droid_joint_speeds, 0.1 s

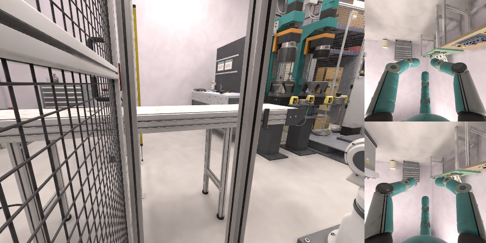R joints 20 -4 -7 139 37 -126 -14, 520 -176 1099, 85 0 -53, 26 87 42, 48, tips 0 -32 146, 28 16 147, -27 16 146. L joints 19 -6 -4 140 37 -126 -17, 519 183 1099, 85 0 -53, -27 87 -42, 27, tips 0 22 147, 19 -11 147, -19 -11 147. Torso joints 485. Base. Camera -707 -1063 1014, 81 -54 -24, -55 -84 1

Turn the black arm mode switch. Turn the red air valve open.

[0.00, 0.00, 0.01, 0.01, 0.01, 0.00, 0.00, 0.67, 0.000, 0.000, 0.000, 0.000, 0.000, 0.000, 0.000, 0.000, 0.000, 0.00, -0.01, -0.01, 0.01, -0.01, -0.01, 0.00, 0.81, 0.000, 0.000, 0.000, 0.000, 0.000, 0.000, 0.000, 0.000, 0.000, 0.000, 0.159, 0.056, -0.13]
